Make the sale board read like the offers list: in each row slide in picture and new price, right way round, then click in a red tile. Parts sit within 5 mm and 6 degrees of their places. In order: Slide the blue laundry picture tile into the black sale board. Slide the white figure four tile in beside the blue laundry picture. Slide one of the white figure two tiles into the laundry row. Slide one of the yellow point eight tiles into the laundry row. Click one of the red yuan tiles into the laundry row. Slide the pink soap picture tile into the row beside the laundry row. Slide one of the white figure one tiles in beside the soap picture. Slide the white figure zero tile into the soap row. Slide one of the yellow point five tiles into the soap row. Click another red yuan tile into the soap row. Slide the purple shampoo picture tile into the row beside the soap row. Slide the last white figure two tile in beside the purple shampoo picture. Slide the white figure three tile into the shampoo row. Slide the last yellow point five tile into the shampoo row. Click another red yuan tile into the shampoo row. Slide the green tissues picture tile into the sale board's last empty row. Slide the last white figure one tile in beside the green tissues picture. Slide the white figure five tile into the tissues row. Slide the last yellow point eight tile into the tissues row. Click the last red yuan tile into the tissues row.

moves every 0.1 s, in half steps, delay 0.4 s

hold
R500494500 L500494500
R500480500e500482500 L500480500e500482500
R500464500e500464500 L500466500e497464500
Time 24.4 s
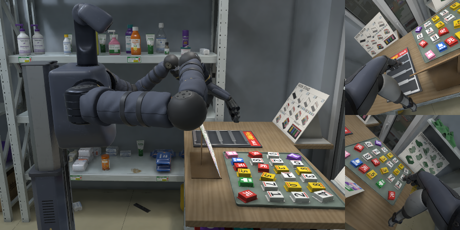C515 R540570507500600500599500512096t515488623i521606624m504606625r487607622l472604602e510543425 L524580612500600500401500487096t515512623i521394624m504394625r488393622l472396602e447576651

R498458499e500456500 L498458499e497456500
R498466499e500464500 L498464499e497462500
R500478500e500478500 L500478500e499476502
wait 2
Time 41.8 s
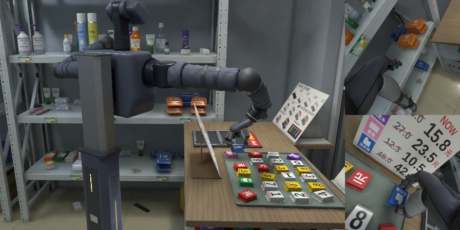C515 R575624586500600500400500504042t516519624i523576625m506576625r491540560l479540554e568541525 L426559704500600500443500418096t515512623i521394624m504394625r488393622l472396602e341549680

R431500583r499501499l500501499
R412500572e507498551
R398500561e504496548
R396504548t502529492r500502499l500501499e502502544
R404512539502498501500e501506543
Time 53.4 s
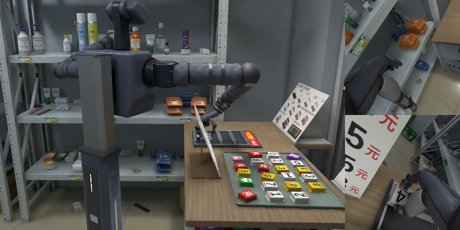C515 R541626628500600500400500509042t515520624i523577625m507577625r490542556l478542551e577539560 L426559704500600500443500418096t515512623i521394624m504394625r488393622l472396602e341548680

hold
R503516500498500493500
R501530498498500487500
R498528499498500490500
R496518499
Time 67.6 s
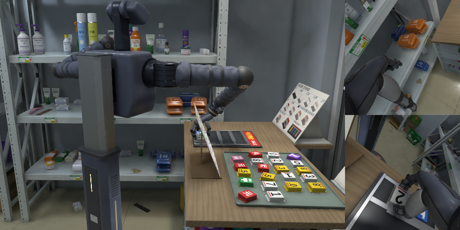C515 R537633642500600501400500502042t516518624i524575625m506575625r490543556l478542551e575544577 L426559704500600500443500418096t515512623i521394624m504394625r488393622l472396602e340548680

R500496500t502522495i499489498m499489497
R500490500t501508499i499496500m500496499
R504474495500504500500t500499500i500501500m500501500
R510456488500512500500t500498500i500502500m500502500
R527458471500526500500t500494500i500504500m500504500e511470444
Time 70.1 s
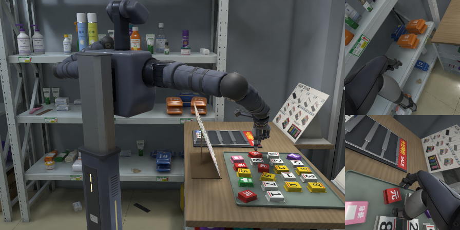C515 R599624583500600501539499592056t515511624i524582625m506583625r490540566l478539559e551542501 L426559704500600500443500418096t515512623i521394624m504394625r488393622l472396602e341549680

R572500428498566499500
R571500429500566500500
R568502429500566500500
R563514435498560499500
R554524446498550499500
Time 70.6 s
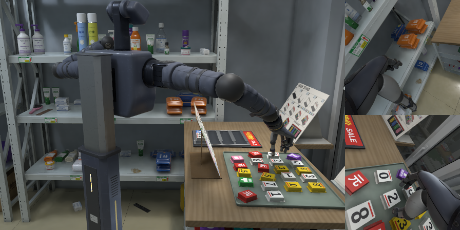C515 R618624563500600501585500553056t515511624i524582625m506583625r490540566l478539559e547542498 L426559704500600500443500418096t515512623i521394624m504394625r488393622l472396602e341548680

R541530461499538502500
R526526475499526502500
R513516488498512499500
hold
hold
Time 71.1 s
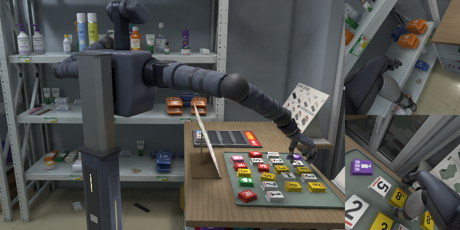C515 R635628547500600501600500502056t515511624i524582625m506583625r490540566l478539559e552543502 L426559704500600500443500418096t515512623i521394624m504394625r488393622l472396602e341549680

R499500502500500500500
R499502502
R497516500
R496528499
R498520499
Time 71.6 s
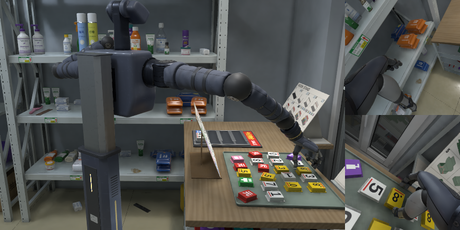C515 R638630544501600500600499494056t515511624i524582625m506583625r490540566l478539559e555542505 L426559704500600500443500418096t515512623i521394624m504394625r488393622l472396602e341549680

R500508500
hold
hold
R499498502t500505500i500496500m500496500
Rt500512500i500488500m500488500
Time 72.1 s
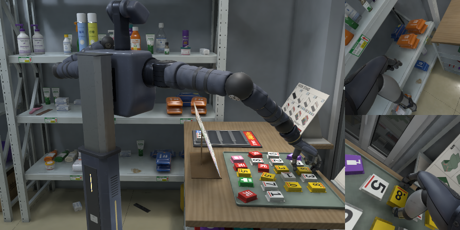C515 R637635544500600500600500494056t515511624i524582625m506583625r490540566l478539559e557542507 L426559704500600500443500418096t515512623i521394624m504394625r488393622l472396602e341549680

Rt500503500i500498500m500499500
R500496500t501512499i499495500m500495499r500500498l500500499
R500486500t502522495i498491498m500492497r500500497l501500497
R500472503t502528493i498486497m500487496
R494460513500492500500i499485497r500500497l501501497
R488454526500482500500t502527493i499483497m499485496r500500497l501501498
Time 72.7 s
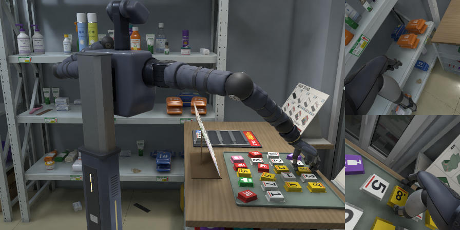C515 R637635544500600500600500494045t515516624i524576626m506576626r490540566l478539559e557542507 L426559704500600500443500418096t515512623i521394624m504394625r488393622l472396602e341549680

R478464547500468500500l500500498
R471480568500454500500r500500497l500500498
R464492582500444500500i498485497l500500498
R460496590500438500500
R457498590500436500500i499485497r500501498l500501498
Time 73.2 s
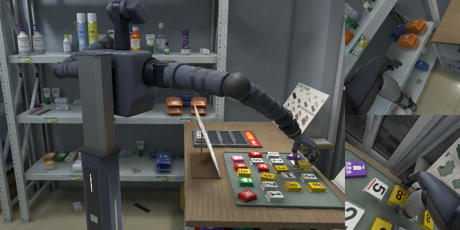C515 R636627547501600500600499500042t515519624i524576625m507577625r490540562l479540556e553542503 L426559704500600500443500418096t515512623i521394624m504394625r488393622l472396602e341549680

R453500589502434501500
R453500586502434501500
R450500583500436500500m500487497r499501499l500501499
R448498579500436500500
R445500577500434500500
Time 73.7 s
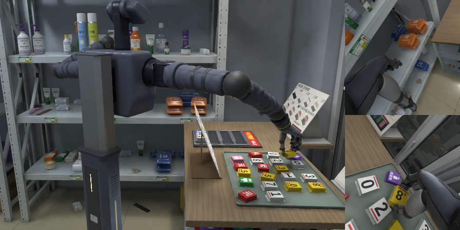C515 R626624568501600500587499549042t515519624i523576625m506576625r490540558l479540553e554541504 L426559704500600500443500418096t515512623i521394624m504394625r488393622l472396602e341549680

R442500574500434500500r500501499
R437500570500434500500
R434498565500436500500
R431500562500436500500
R427500558502434501500
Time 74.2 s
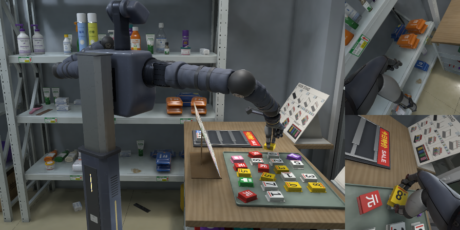C515 R612624590500600500544500590042t515519624i524576625m506576625r490542557l478542551e560540511 L426559704500600500443500418096t515512623i521394624m504394625r488393622l472396602e341549680

R425500554502434501500
R422500549500436500500
R419500546500436500500
R414498545500436500500e524500558
R412500541500436500500e525494563
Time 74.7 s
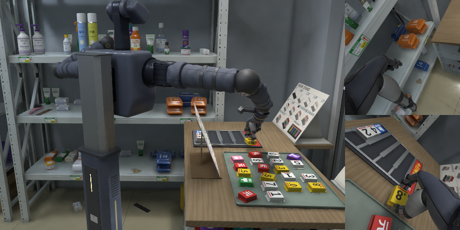C515 R594624608500600500484500599042t515519624i524576625m506576625r490542556l478542551e567541522 L426559704500600500443500418096t515512623i521394624m504394625r488393622l472396602e341549680

R411500537500436500500e521498565
R408500534499436502500
R405498532499436502500
R406500530500436500500
R414506527500442500500
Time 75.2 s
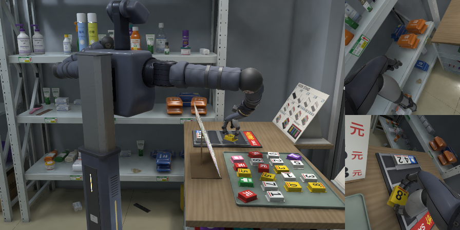C515 R571624620500600500431500572042t515519624i524576625m506576625r490542556l478542551e573541536 L426559704500600500443500418096t515512623i521394624m504394625r488393622l472396602e341549680

R425512523500450500500e505506575
R443514517502464501500e502504557
R462514510502478501500e499506541
R482510503499490502500
hold
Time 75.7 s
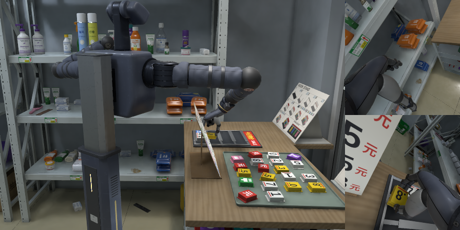C515 R546624628500600500402500522042t515519624i524576625m506576625r490542556l478542551e576543556 L426559704500600500443500418096t515512623i521394624m504394625r488393622l472396602e340548680

R501500498500500500500
hold
R500502500
R500514500501502493500
R498528499502502488500
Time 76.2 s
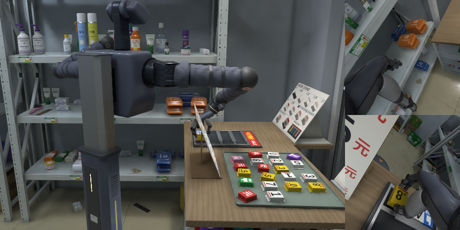C515 R537627631500600500400500502042t515519624i524576625m506576625r490542556l478542551e576544566 L426559704500600500443500418096t515512623i521394624m504394625r488393622l472396602e341548680

R496526499
R496518499
R498512499499500504500
R503508500499500510500
R503504505501500508500
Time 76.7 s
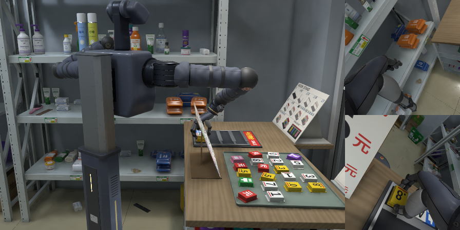C515 R537630631504600501400504503042t515519624i524576625m506576625r490542556l478542551e576545566 L426559704500600500443500418096t515512623i521394624m504394625r488393622l472396602e341548680

R502502510
hold
hold
hold
hold
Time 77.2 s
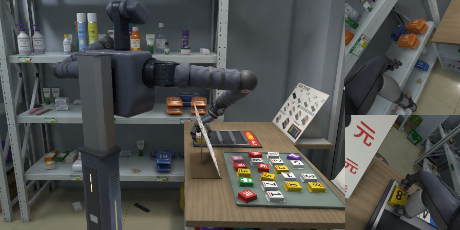C515 R537633631500600501400500503042t515519624i524576625m506576625r490542556l478542551e576547567 L426559704500600500443500418096t515512623i521394624m504394625r488393622l472396602e341548680

R502500523
R503498542
R503498549e495502543
R502500544e494500537
R502500525e496500523
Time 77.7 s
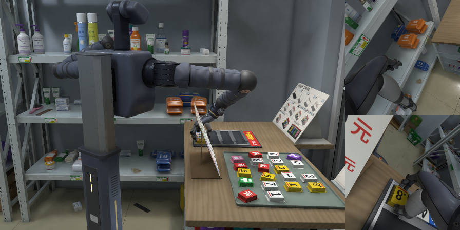C515 R537633632500600501400500503042t515519624i524576625m506576625r490542556l478542551e576547567 L426559704500600500443500418096t515512623i521394624m504394625r488393622l472396602e341548680

R499500507
hold
hold
R500496500t502522495i499489498m499490497r500501500
R501490498t500507499i500496499m500496499r500501500
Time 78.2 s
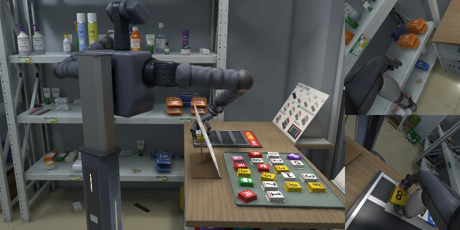C515 R538633642500600500400500503042t515519624i524576625m506576625r490542556l478542551e575548577 L426559704500600500443500418096t515512623i521394624m504394625r488393622l472396602e340548680

R507474495t500499500i500501500m500501500r500499500
R518456489t500498500i500502500m500502500r500499500
R542460470t500493500i500505500m500505500r500499501l500500501
R564474452500498500500t500491500i500506500m500506500r500498503e507482446
R584486435t500494500r500499506l501498505e505488439
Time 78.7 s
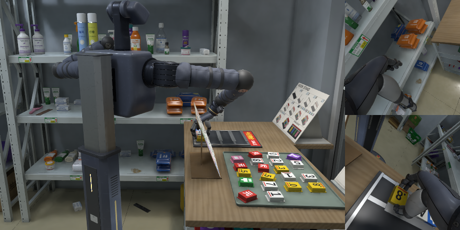C515 R538632642500600500400500503043t515518624i524577625m506577625r490543556l478542551e575548576 L426559704500600500443500418096t515512623i521394624m504394625r488393622l472396602e340548680

R593494424499498502500l500499503e502492433
R590500416r500500503l501497504e499494431
R582500413498498499500r500500502l501498503e496494434
R569500409498496499500r500500502e494496437
R558500405r500500502e489496430
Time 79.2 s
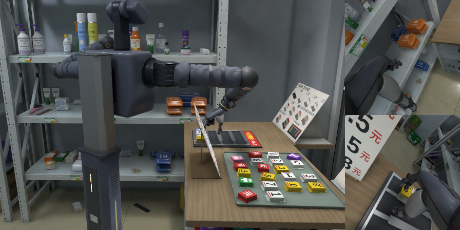C515 R553624630500600501400500502055t515511624i524582625m506582625r490540561l478540554e576543564 L426559704500600500443500418096t515512623i521394624m504394625r488393622l472396602e341548680

R545500401r500500502l500500501e486494427
R531500395498498499500r500500502
R518500389l500501501
R506500385500498500500
R495500380l500501501
